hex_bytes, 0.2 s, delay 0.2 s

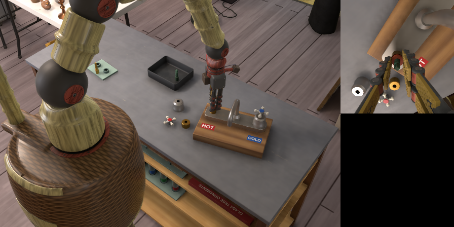R 134 1071 1078, 0 100 0, 27 0 -96, 21. Base. Camera 1178, -3 72 69, 100 4 0

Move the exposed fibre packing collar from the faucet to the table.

80280372B800800800E16800800800
